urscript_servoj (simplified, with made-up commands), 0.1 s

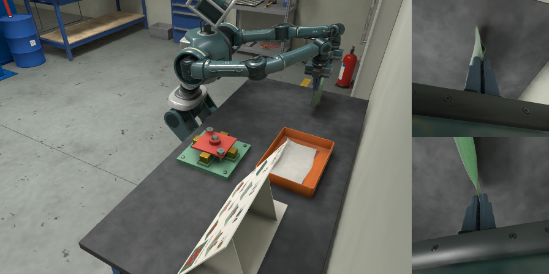R joints 98 2 -79 45 -89 96 -39, 594 -6 152, 6 13 -99, 99 -13 4, 3. L joints 96 23 -77 46 -89 102 -72, 618 207 150, 1 -13 -99, 99 -11 2, 3. Torso joints 318. Base. Camera 667 -1423 819, -34 74 -58, 91 41 -1
right: servoj([1.7104, 0.0289, -1.3869, 0.7779, -1.5517, 1.6743, -0.6730])
right: rq_move(249)
left: servoj([1.6833, 0.3942, -1.3482, 0.7973, -1.5601, 1.7720, -1.2573])
left: rq_move(249)
set_torso([0.318])
set_base([0.000, 0.000, 0.0000])

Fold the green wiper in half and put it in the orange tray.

right: servoj([1.7358, 0.0666, -1.3800, 0.8564, -1.5514, 1.6851, -0.6323])
right: rq_move(243)
left: servoj([1.7025, 0.4370, -1.3318, 0.8945, -1.5523, 1.7710, -1.1936])
left: rq_move(242)
